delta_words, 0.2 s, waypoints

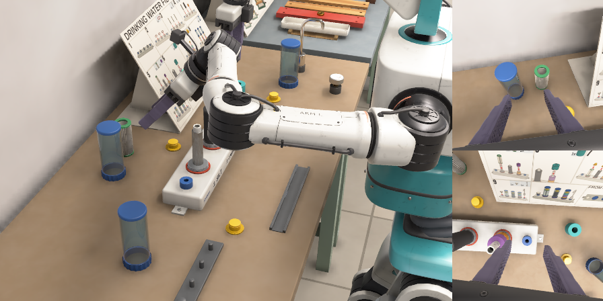R 13 767 1543, -6 100 3, 39 -1 92, 62. L -169 789 1310, -63 75 21, 32 0 95, 64. Base. Camera 1807, 0 56 83, 100 0 0

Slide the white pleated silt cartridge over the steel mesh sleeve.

R right 6 down 22 away 44 tipaway 1 cw 3 tipleft 2 open 1 L left 35 up 11 away 30 tipaway 0
